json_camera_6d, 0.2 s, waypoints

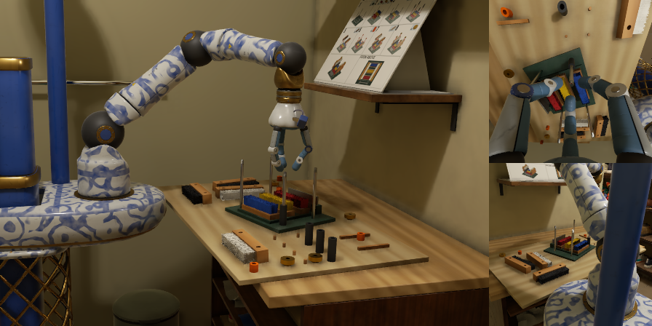R 101 3 1377, -2 98 20, -97 -7 22, 28, tips 0 -22 147, 19 11 147, -19 10 146. Base. Camera 445, 3 -98 -20
{"arm": {"position": [0.101, 0.003, 1.377], "rotation": [-0.229, 0.191, -0.955, -0.973, -0.068, 0.220], "gripper": 0.028, "thumb": [0.000, -0.022, 0.147], "index": [0.019, 0.011, 0.147], "middle": [-0.019, 0.010, 0.146]}, "base": [0.000, 0.000, 0.000]}

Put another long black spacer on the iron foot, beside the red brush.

{"arm": {"position": [0.108, -0.004, 1.358], "rotation": [-0.229, 0.193, -0.954, -0.973, -0.072, 0.219], "gripper": 0.031, "thumb": [0.000, -0.025, 0.147], "index": [0.021, 0.012, 0.147], "middle": [-0.021, 0.012, 0.146]}, "base": [0.000, 0.000, 0.000]}
